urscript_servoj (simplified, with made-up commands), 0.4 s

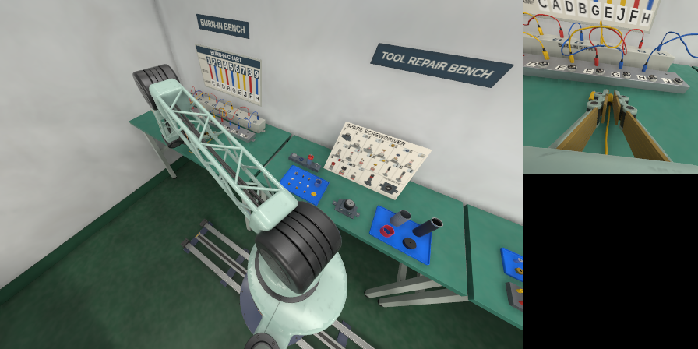R joints 14 75 75 -86 60 -33, 907 -521 828, -2 -89 -46, -100 2 0, 12. Torso joints 224. Base. Camera 23 147 1648, 36 -52 -78, -82 -57 0
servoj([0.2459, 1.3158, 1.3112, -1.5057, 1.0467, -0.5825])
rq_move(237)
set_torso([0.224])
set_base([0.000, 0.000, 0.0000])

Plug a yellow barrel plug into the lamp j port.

servoj([0.2612, 1.1987, 1.4055, -1.4202, 1.0014, -0.6306])
rq_move(255)
set_base([0.000, 0.000, 0.0002])
